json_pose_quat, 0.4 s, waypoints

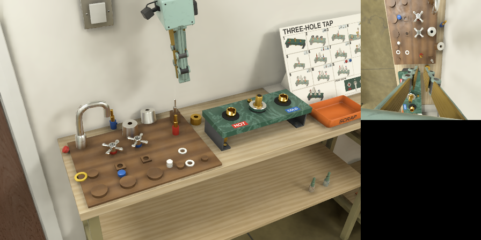R 997 288 223, 13 -1 -99, 17 99 1, 20. Camera 588 -576 720, 35 74 -57, 91 -42 1
{"arm": {"position": [0.997, 0.288, 0.223], "rotation": [0.067, 0.085, 0.994, 0.001], "gripper": 0.020}}

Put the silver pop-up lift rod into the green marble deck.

{"arm": {"position": [0.979, 0.304, 0.208], "rotation": [0.117, -0.140, 0.983, 0.024]}}
